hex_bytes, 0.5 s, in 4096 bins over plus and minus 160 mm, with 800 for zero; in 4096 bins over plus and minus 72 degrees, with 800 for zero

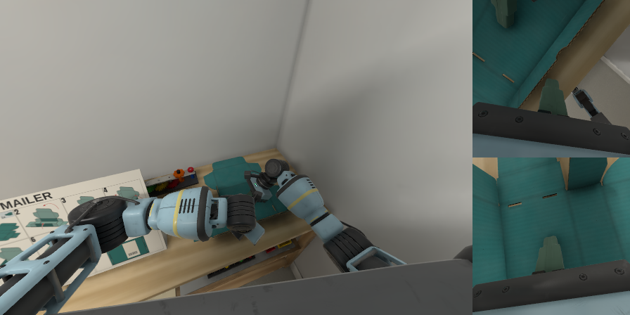R 37 598 363, -55 81 -18, -33 -1 94, 0. L 41 559 226, 14 97 19, 70 3 -71, 0. Base. Head -6 43. Camera 616, 0 68 73, 100 0 0

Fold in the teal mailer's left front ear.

800800800800800800FFF5BD6D97DF7887B73C6FFF800800800800800
